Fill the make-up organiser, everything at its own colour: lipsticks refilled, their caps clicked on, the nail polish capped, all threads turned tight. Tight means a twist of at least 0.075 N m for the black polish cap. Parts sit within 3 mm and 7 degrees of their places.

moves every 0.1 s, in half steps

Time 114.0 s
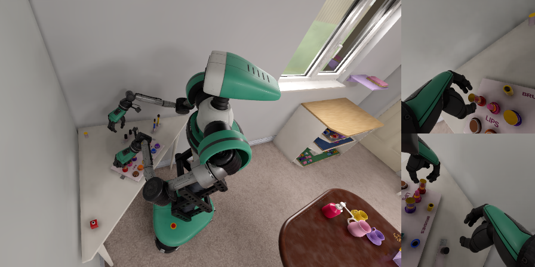C545 R417720448500600499434499425032t515523624i523570625m506570626r490540566l478539559e510688489 L439734396499600500588501548031t515476624i524430625m506430625r490460565l478460558e494674330

L502480502r500499501
L502492502l501501501e493492503
hold
L500498502
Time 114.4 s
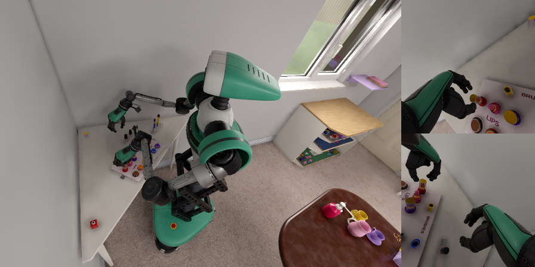C545 R417720448500600499434499425032t515523624i523570625m506570626r490540566l478539559e510688489 L439733396499600500588501548031t515476624i524430625m506430625r490460566l479461559e493672329

Lt500499500m500501500
Lt500495500i500505500m500505500
hold
Lt500495500i500505500m500505500
Lt500495500i500505500m500506500
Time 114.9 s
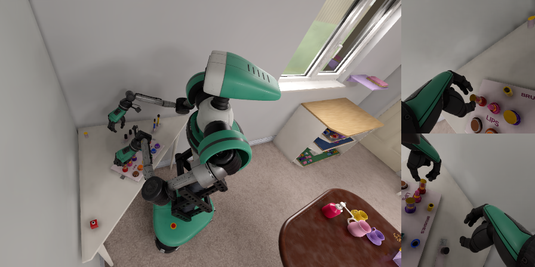C545 R417720448500600499434499425032t515523624i523570625m506570626r490540566l478539559e510688489 L439733396499600500588501548022t515472624i524435625m506435626r490460566l479461559e493672329

Lt500496500i500505500m500505500
Lt500496500i500505500m500506500
Lt500496500i500505500m500506500
Lt500496500i500505500m500506500
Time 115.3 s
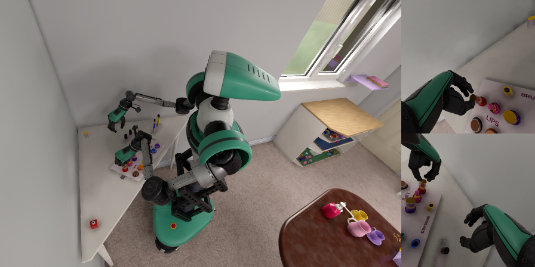C545 R417720448500600499434499425032t515523624i523570625m506570626r490540566l478539559e510688489 L439733396499600500588501548012t515467624i524440625m506441626r490460566l479461559e493672329

Lt500495500i500505500m500506500
Lt500495500i500505500m500506500
Lt500495500i500506500
Lt500495500
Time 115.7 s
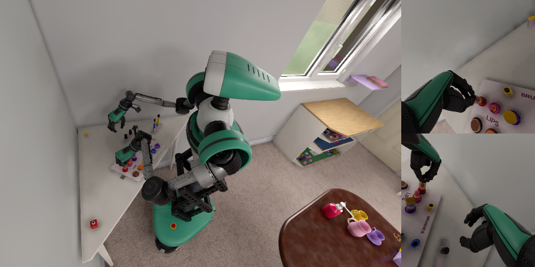C545 R417720448500600499434499425032t515523624i523570625m506570626r490540566l478539559e510688489 L439733396499600500588501548000t515461625i524446626m506449626r490460566l479461559e493672329

L500502500t500498499i500501499m500501499
L500508500t500494498i499503499m500503498
L500512500t501489496i498505498m500505497r500500497l500500498
L500514500t501485495i498508498m499507497l500500497
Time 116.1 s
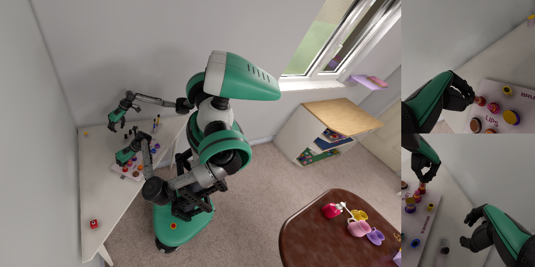C545 R417720448500600499434499425032t515523624i523570625m506570626r490540566l478539559e510688489 L439734397499600500588501547000t515458624i524449625m506450625r490460565l479461559e493673330

L502516498t501488496i498506498m499505497l501500497
L502522498498500498500t501487495i499507497m499506497r500500497l501499497
L503522496
Lr500500497l500500498
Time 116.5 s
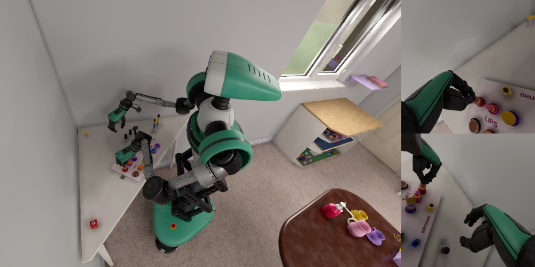C545 R417720448499600499434499425032t515523624i523570625m506570626r490540566l478539559e510688489 L439734397499600500588501547000t515457624i524451625m506451624r490460561l479460555e493673330

Lr500500497l500500498
L503520496i498505498l500500498
hold
L503510496t501490496i498504498m500503498
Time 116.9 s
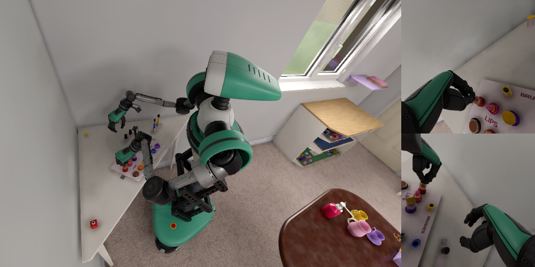C545 R417720448499600499434499425032t515523624i523570625m506570626r490540566l478539559e510688489 L439734397499600500588501547000t515457623i524451625m506451624r491460559l479460553e493673330

L503496496t501495498i499501499m500501499r500500502l500500502
L500484490t500506500i500494500m500493500r499499505l500501503
L498474481t500513501i500486501m500486501
L495476458t500518501i501483501m500481501r500500504
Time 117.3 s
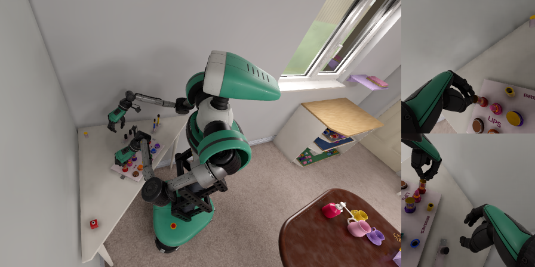C545 R416720448500600499434499425032t515523624i523570625m506570626r490540566l478539559e510688489 L439731395500600500588500548001t515461623i524445625m506445624r490459563l479461556e493672328

L488482430t500520501i500480501m500480501r500501503l500500502e507480438
L483486408r500500502e514476423
L482490400500502500500r500500502e523476421
L481494398500502502500l500500502e531476423
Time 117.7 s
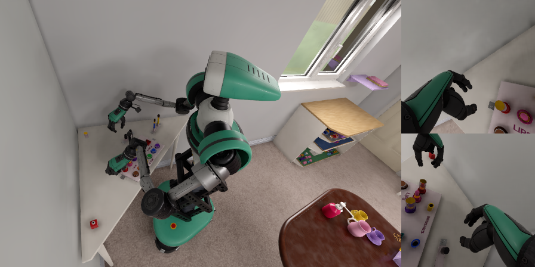C545 R417720448500600499434499425032t515523624i523570625m506570626r490540566l478539559e510688489 L436728377500600500588500547039t515480624i524426626m506425625r490460565l478461558e496668313

L481498396e534476427
L483500396e537476432
L483500396e538474438
L481502396500502500500e536474444
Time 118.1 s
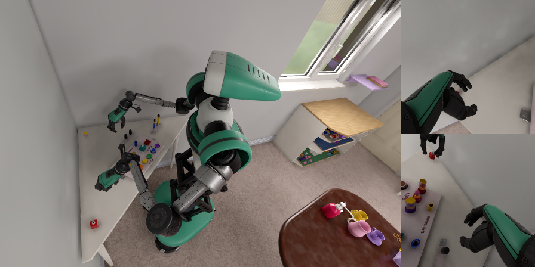C545 R417720448500600499434499425032t515523624i523570625m506570626r490540566l478539559e510688489 L432728356499600500588501547041t515481624i524425626m506425626r490460566l478461559e504663299

L481504396e537474449
L483510396e536478456
L481514398500500502500e534480464
L483526405e530486474
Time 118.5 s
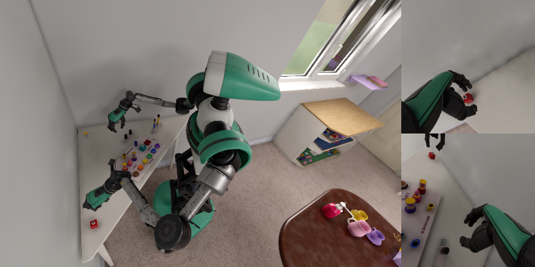C545 R417720448500600499434499425032t515523624i523570625m506570626r490540566l478539559e510688489 L428730334499600499589501546041t515481624i524425626m506425626r490460566l478461559e511658290

L484536411e524494483
L489544434e514502493
L495546464
L499534487
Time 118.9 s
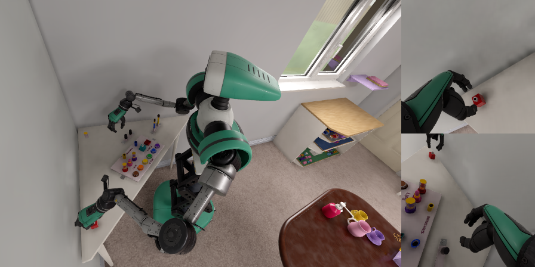C545 R417720448500600499434499425032t515523624i523570625m506570626r490540566l478539559e510688489 L426739320499600499589501546041t515481624i524425626m506425626r490460566l478461559e514658288

L500516498
L500504502
hold
hold
L500502500
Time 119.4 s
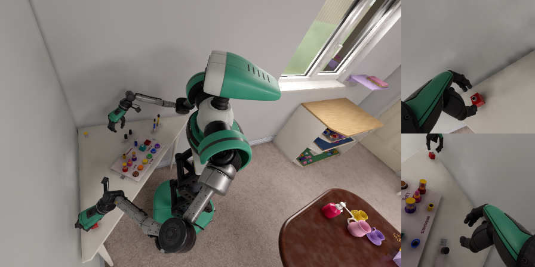C545 R417720448500600499434499425032t515523624i523570625m506570626r490540566l478539559e510688489 L426741319498600499589502546041t515481624i524425626m506425626r490460566l478461559e514659288

R504496511 L500512500
R509492524 L500524500
R518490543 L502530502
R523494556 L502528502t500496500i500505500m500503500
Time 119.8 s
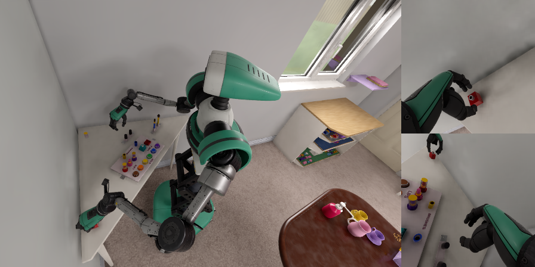C545 R418718452499600499434499425032t515523624i523570625m506570626r490540566l478539559e512687492 L426746319499600499589502546041t515481624i524425626m506425626r490460566l478461559e514661290

R525500565 L500522500t500494500i500507500m500505500
R524504562 L500514500i500507500m500505500
R517506546 L500506500t500495500i500507500m500505500
R510508529 Lt500496500i500507500m500505500
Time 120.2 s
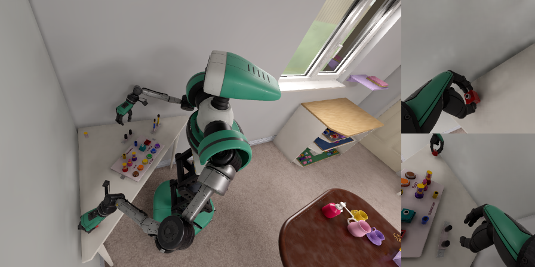C545 R423719465499600499434499425032t515523624i523570625m506570626r490540566l478539559e518685497 L426749320498600499589502545029t515475624i524433626m506430626r490460566l478461559e513662291

R505506513 Lt500496500i500507499m500505500
Lt500501500i499502499m500505500
Lm500506500
R500500500 L500498500t501494499i499505499m500501499r500500499l501500500
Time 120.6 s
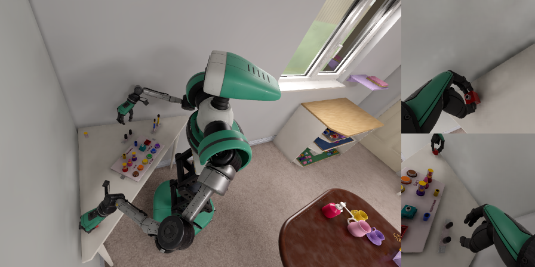C545 R424720466499600499434499424032t515523624i523570625m506570626r490540566l478539559e519685498 L425749320498600499589502546026t515477625i524436626m506435626r490460566l478461559e513662291

L502482500t501490498i500506499m500500499r500500497l501499498
L503462505500502500500
L504436519500504500500i499505499m500502499r500500497l500500497
L510422539500508500500t501493499r500500497l500500498e502470482
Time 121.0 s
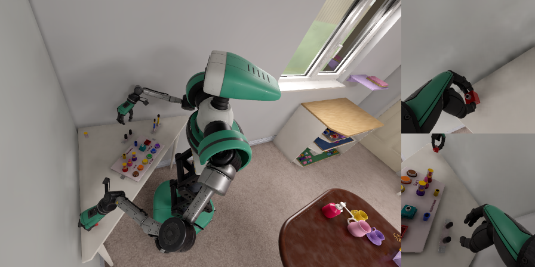C545 R424720466500600499434499424032t515523624i523570625m506570626r490540566l478539559e519685498 L426742321498600499590502544024t515475624i525436626m506434625r490460563l479460557e514660289

L516422561500510500500r500500497l500500498e497472487
L520432578500514500500
L523450593500518500500r500499498l500499498
L524466599500518500500
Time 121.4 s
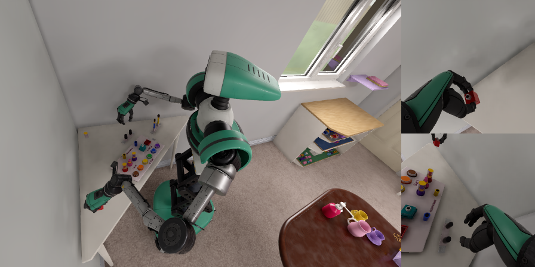C545 R424720466500600499434499424032t515523624i523570625m506570626r490540566l478539559e519685498 L430727337497600499593503536024t515475625i524436626m506434625r490460561l479460555e513656288

L527482604500518498500
L527492606500520498500e467514532
L528498608500520500500e464516535
L527498606500520500500e465520542
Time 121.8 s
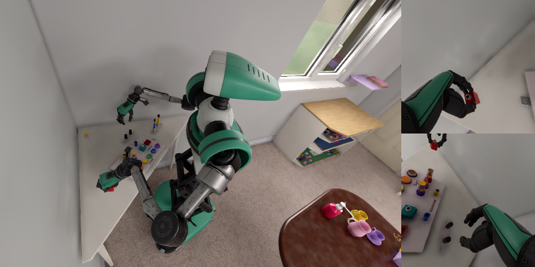C545 R424720466500600499434499424032t515523624i523570625m506570626r490540566l478539559e519685498 L436725359498600500597502522024t515475625i524436626m506434625r490459560l478459554e507659294

L529500606500520498500e468524546
L529498606500520500500e466522552
L529500606502518500500e466520556
L527500606502518500500e467520558
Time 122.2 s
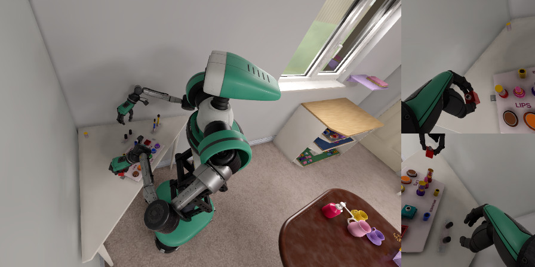C545 R424720466500600499434499424032t515523624i523570625m506570626r490540566l478539559e519685498 L442725381498600500600502508024t515475625i524436626m506434625r490459560l478459554e500664305

L527498606500520500500e468518565
L529500606500520500500e471518568
L529498606500520500500e473516570
L529500604500520500500e476514575
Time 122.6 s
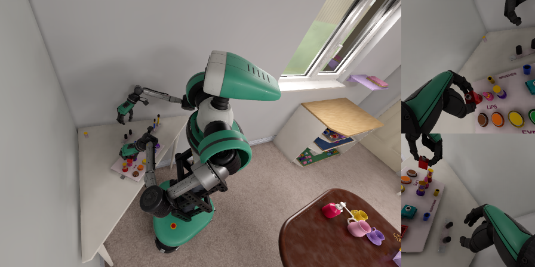C545 R424720466500600499434499424032t515523624i523570625m506570626r490540566l478539559e519685498 L448725404498600500600502494024t515475625i524436626m506434625r490459560l478459554e493668319

L527498604500518500500e480510577
L527498606502518500500e483508578
L529502606502520500500t502492498i499506498r499499499e489508581
L529506604502520500500e493508582
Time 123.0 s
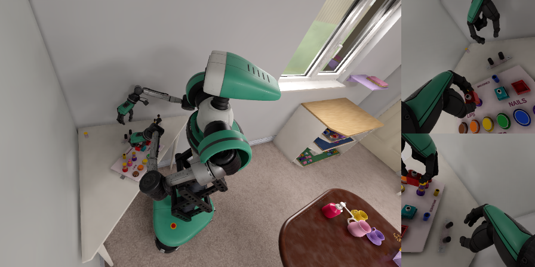C545 R424720466500600499434499424032t515523624i523570625m506570626r490540566l478539559e519685498 L453725426498600500598502480024t515475625i524437626m506434625r490459559l478459554e490670336

L527514604502518500500e509518584
L526526600500518500500e533540585
L524540591500518500500e552552581
L521552576502514500500e553544570
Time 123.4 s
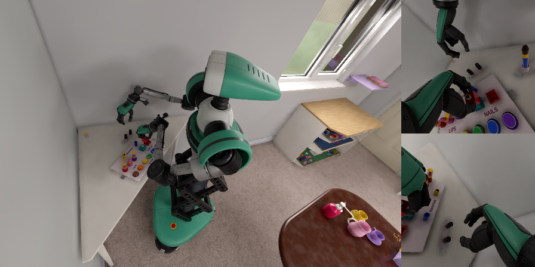C545 R424720466500600499434499424032t515523624i523570625m506570626r490540566l478539559e519685498 L459730447498600500594502467024t515475624i524437626m506435625r490458559l478459554e495677354

L514554548502508502500e537528547
L506548520502504502500e530520525
L501532504e523518509
L500514500e518514504
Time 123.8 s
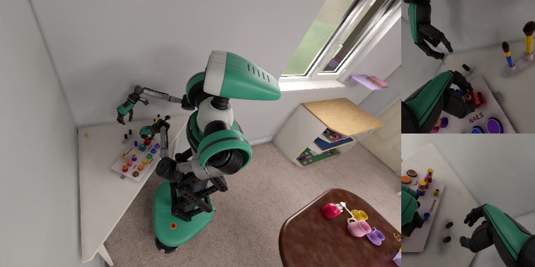C545 R424720466499600499434499424032t515523624i523570625m506570626r490540566l478539559e519685498 L461740454498600501593503463024t515475624i524437626m506435625r490458559l478459554e502681361

hold
hold
hold
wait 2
L498500500502496498500
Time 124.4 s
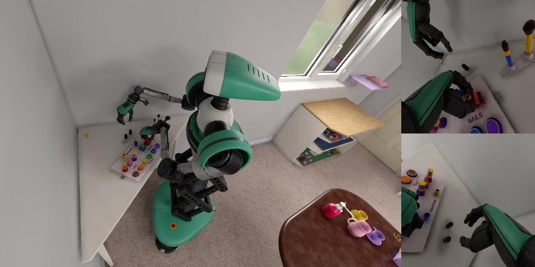C545 R424720466500600499434499424032t515523624i523570625m506570626r490540566l478539559e519685498 L461740454497600501593503463024t515475624i524437626m506435625r490458559l478459554e503682361

L498500500507492495500
L498502502507490495500
L498506500
L500510500m500501500
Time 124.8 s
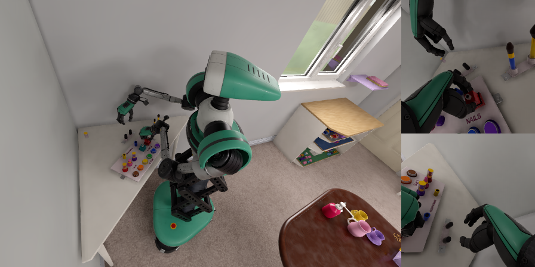C545 R424720466500600499434499424032t515523624i523570625m506570626r490540566l478539559e519685498 L460741454500600505595502469024t515475624i524437626m506435625r490458559l478459554e504683361

L500512500
L502512500
L500510500
L500510500
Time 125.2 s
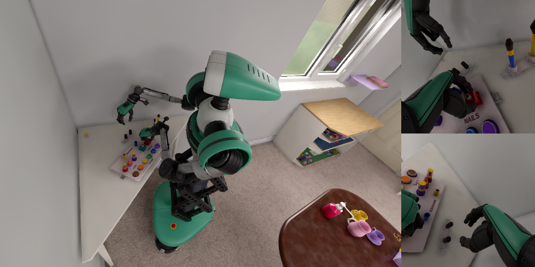C545 R424720466500600499434499424032t515523624i523570625m506570626r490540566l478539559e519685498 L460743454500600505595502468024t515475624i524437626m506434626r490458559l478459554e505683362

L500510500t501495499i499504499
L500508500t500499500i500501500m500501500
L500504500t500501500i500499500m500499500
Lt500501500i500499500m500498500
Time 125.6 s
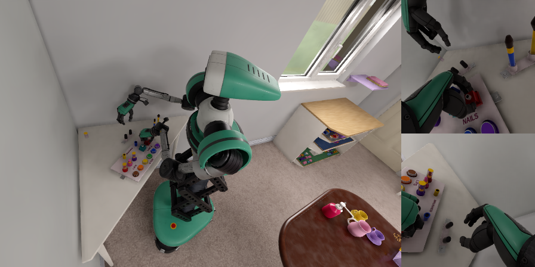C545 R424720466500600499434499424032t515523624i523570625m506570626r490540566l478539559e519685498 L460745454500600505595502468026t515476625i524436626m506434626r490458559l478459554e505684362

Lt500502500i500498500m500497500
Lt500502500i500497500m500497500
Lt500505500i500492500m500494500r500500501l500500501
Lt500503500r500502503l500500502
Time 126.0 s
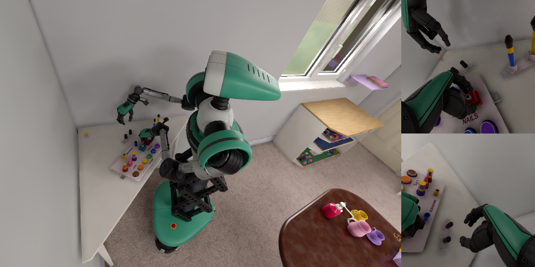C545 R424720466500600499434499424032t515523624i523570625m506570626r490540566l478539559e519685498 L460745454500600505595502468032t515478625i524432626m506430626r490458559l478459554e505684362

Lt500501500r500502504l500500503
Ll500500502
L500494498r500500502l500500502
L500478498r500500502
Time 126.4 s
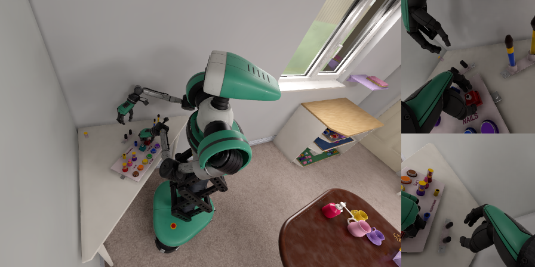C545 R424720466500600499434499424032t515523624i523570625m506570626r490540566l478539559e519685498 L460745454500600505595502468038t515480625i524427626m506427626r490460563l478459557e505684362

R500502498500502500500 L500460492
R500512492500508500500 L499448475r500500502l501500501
R499524484500518500500 L496448450r500500502
R501532474500528502500 L494460421e486500421
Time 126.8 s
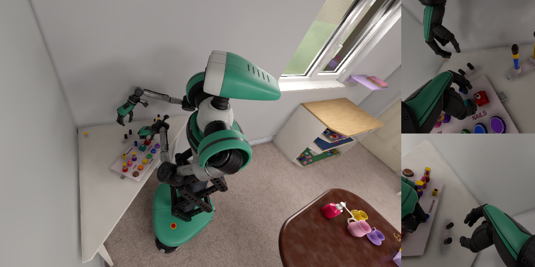C545 R424722466500600499431499427032t515523624i523570625m506570626r490540566l478539559e520686496 L460737451499600505595502469038t515480625i524427626m506427626r490460565l478459558e503684355

R501536465497534504500 L494474401498498500500l500501501e491500406
R502538464497536504500 L494484392e501498400
R501540467497530504500 L494490392e509496402
R500544480500520502500 L494494392498500500500e512492402
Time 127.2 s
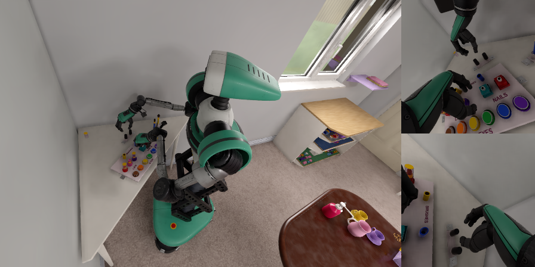C545 R423731458497600497415496448032t515523624i523570625m506570626r490540566l478539559e526691489 L459731427499600504595502469038t515479625i524427626m506427626r490460566l478460559e503683334

R500542490500510500500 L494496392l501501501e518486404
R501526496 L494494392496498499500e522480406
R500508500 L492492392e525474409
L494492392e529470410
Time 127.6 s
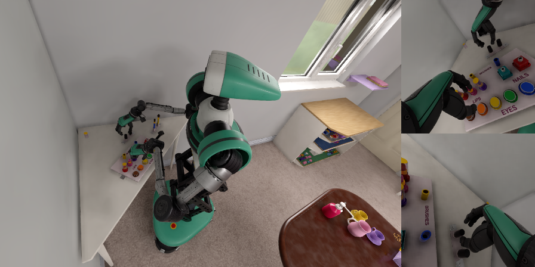C545 R423737457497600497412496452032t515523624i523570625m506570626r490540566l478539559e527693486 L457730405499600503595502470038t515479625i524427626m506427626r490460566l479461560e508680314

L494490392498498500500e535466413
L494490392e538460418
L492490394e541454423
L493490398498500500500
